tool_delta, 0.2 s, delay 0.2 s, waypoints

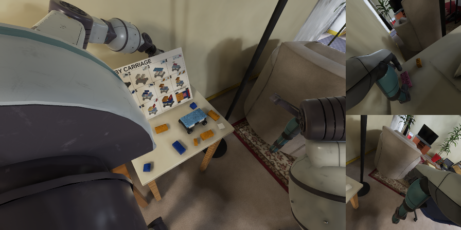R 382 458 246, 0 100 0, 85 0 52, 119, tips 21 -14 152, 30 130 154, 6 130 155. L -51 681 900, 4 100 1, -88 4 -47, 32, tips 23 -22 137, 24 -94 138, 9 -54 93. Base. Head 58 53. Camera 1457, 0 80 60, 100 0 0

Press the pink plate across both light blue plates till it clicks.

R500500500i500500500m500500500 L499500502500500500501t500500500i499499501m500500499 B500500499 E499500
